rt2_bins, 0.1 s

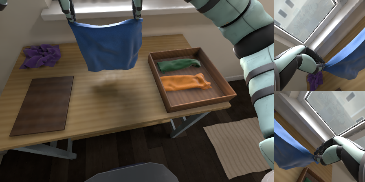R 622 -106 286, 9 1 -100, 100 0 9, 0, tips 12 35 103, 18 46 105, 4 45 104. L 623 101 286, 9 0 -100, -100 0 -9, 0, tips 13 -36 102, 18 -46 105, 4 -46 104. Base. Camera 200 -17 491, 53 -14 -84, -18 -98 5

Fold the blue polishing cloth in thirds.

0 128 128 128 128 128 128 255 128 128 128 128 128 128 128 128 128 128 128 128 128 128 128 255 128 128 128 128 128 128 128 128 128 128 128 128
